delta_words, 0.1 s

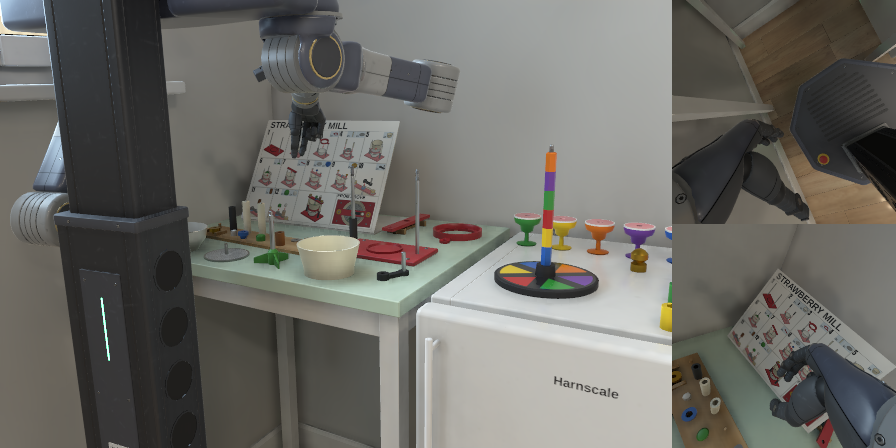R -98 159 1465, -17 98 5, 15 -2 99, 33, tips 15 23 124, 23 70 125, 7 71 126, -10 40 66, -21 39 60. L -413 640 1164, -23 74 -63, -26 -67 -70, 96, tips 15 12 123, 21 -106 124, 4 -106 125, -13 -107 122, -28 -104 102. Base. Camera 1218, -1 23 97, 100 3 0

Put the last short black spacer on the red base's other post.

R left 45 down 19 away 16 ccw 1 tipright 2 open 1t499500500i500500500m500500500r500500500l501500499 L right 0
